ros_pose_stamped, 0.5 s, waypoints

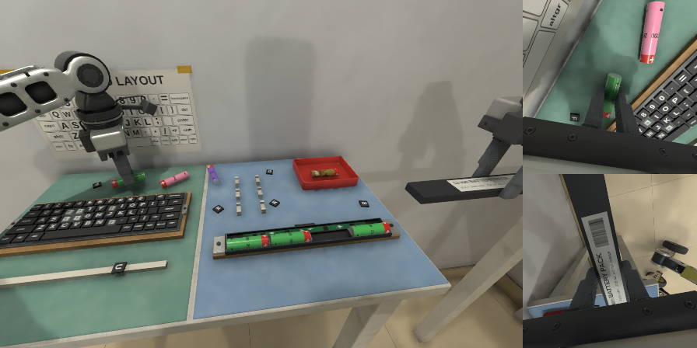R 529 -203 99, 0 0 -100, -86 -51 0, 36. L 369 457 34, 0 0 -100, -59 -81 0, 17. Base. Head 23 35. Camera 121 34 314, 75 32 -57, 39 -92 0
right_pose: {position: {x: 0.5295, y: -0.2033, z: 0.0988}, orientation: {x: -0.869, y: 0.496, z: 0.001, w: 0.000}}
right_gripper: {position: 0.0364}
left_pose: {position: {x: 0.3689, y: 0.4567, z: 0.0335}, orientation: {x: -0.951, y: 0.309, z: -0.002, w: 0.001}}
left_gripper: {position: 0.0167}
base: {forward: 0.0000, left: 0.0000, turn_left: 0.000}
head: {pan: 0.400, tilt: 0.612}

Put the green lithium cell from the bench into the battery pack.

right_pose: {position: {x: 0.5297, y: -0.2026, z: 0.0994}, orientation: {x: -0.869, y: 0.495, z: 0.002, w: 0.001}}
right_gripper: {position: 0.0264}
left_pose: {position: {x: 0.3777, y: 0.3845, z: 0.0835}, orientation: {x: -0.783, y: 0.622, z: -0.012, w: 0.002}}
left_gripper: {position: 0.0000}
base: {forward: 0.0002, left: 0.0000, turn_left: 0.000}
head: {pan: 0.395, tilt: 0.612}
